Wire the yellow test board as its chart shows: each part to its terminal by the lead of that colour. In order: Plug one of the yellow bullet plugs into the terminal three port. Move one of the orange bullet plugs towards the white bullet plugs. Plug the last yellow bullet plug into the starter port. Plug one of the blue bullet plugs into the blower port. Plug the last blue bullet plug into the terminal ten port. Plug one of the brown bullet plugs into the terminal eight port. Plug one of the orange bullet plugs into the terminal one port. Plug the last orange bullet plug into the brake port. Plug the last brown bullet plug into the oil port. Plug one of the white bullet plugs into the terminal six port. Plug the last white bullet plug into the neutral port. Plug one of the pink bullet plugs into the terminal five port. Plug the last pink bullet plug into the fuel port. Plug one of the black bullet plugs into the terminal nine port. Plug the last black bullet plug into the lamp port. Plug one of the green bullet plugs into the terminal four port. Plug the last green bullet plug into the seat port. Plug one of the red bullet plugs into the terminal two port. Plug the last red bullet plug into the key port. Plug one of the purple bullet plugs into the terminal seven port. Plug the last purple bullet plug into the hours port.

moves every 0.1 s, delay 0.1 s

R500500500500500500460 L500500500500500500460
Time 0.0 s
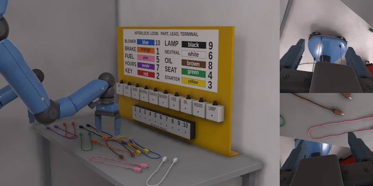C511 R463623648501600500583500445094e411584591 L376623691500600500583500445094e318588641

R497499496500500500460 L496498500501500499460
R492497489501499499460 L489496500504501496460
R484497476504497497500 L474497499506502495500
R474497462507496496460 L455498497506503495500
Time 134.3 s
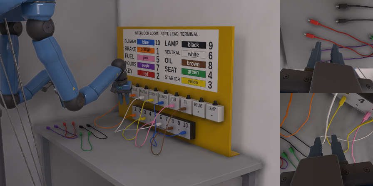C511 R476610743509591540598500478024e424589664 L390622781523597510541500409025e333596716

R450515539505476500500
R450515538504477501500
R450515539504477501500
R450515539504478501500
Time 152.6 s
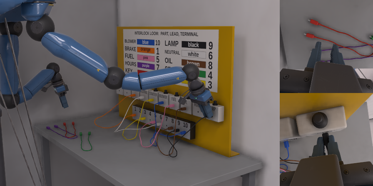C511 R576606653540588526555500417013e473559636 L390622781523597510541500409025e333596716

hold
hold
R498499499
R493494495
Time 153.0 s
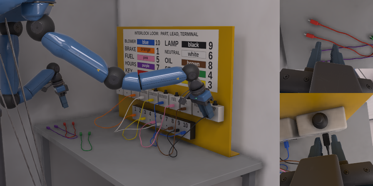C511 R576606653540588526556500417024e473559636 L390622781523597510541500409025e333596716

R486488491
R474479485501498500500
R461474484501497500500
R451484502501495499500
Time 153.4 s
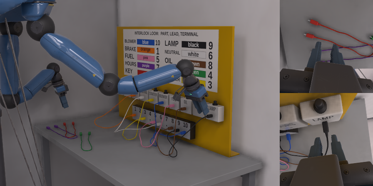C511 R567600648540588527557500418024e468566634 L391622781523597510541500409025e333596716

R446499523501492499500
R445508536501490499500
R446511540501490499500
R447513541502489499500
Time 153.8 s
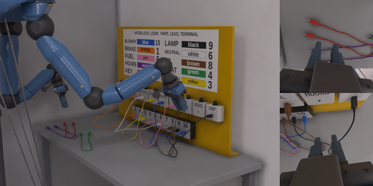C511 R544599658538586533566499425024e451580636 L390622781523597510541500409025e333596716

R447514541503487499500
R448513540503486498500
R448513540503486498500
R447513542503485499500
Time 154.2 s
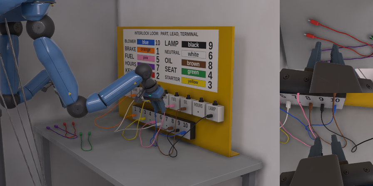C511 R521605676534584543579499438024e433590639 L390622781523597510541500409025e333596716

R447513542503484499500
R448513541503484499500
R448513540503485499500
R447513540504485499500
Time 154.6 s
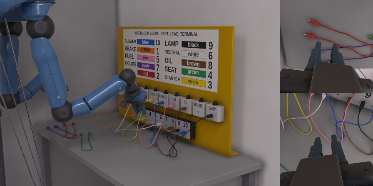C511 R498610694525582552591500458024e416595640 L390622781523597510541500409025e333596716

R447513540504484499500
R447513539504485499500
R447513539504486500500
R447513540503486500500
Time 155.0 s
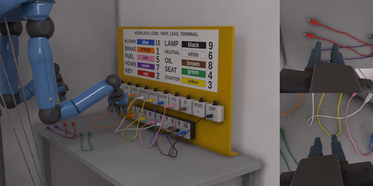C511 R474616711513578561598499480024e403597637 L390622781523597510541500409025e333596716

R447513540503486500500
R447514539503487500500
R448515539503489500500
R448516539503490501500
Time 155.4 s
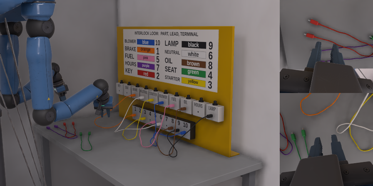C511 R451622728501576565600499499024e398597634 L390622781523597510541500409025e333596716

R450519537503491501500
R461529529502492501500
R474538520501494500500
R487534510501497500500
